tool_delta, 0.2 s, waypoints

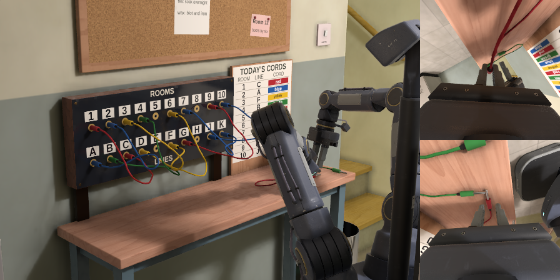R 371 577 2002, -22 97 -14, 51 0 -86, 25. L 328 570 1899, 33 53 78, -55 -57 61, 12. Base. Camera 630, 0 24 97, 100 0 0

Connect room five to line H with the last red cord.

R508496523499500494500 L500500500500500500488 B500500500
